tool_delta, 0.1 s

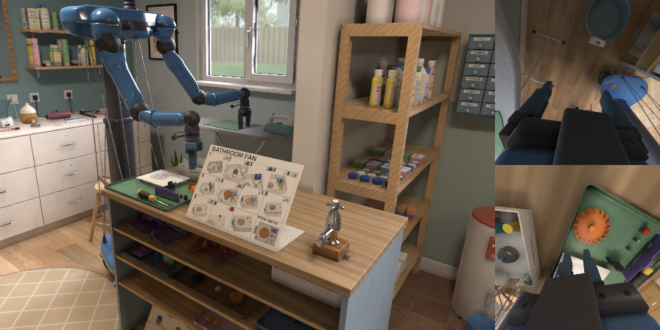R -244 537 1675, 0 100 0, -4 0 -100, 24. L -11 518 2523, 0 100 0, -47 0 -88, 94. Base. Camera 639, 1 30 95, 100 -2 0

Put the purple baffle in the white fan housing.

R479544499500500517500 L500500500 B500500500
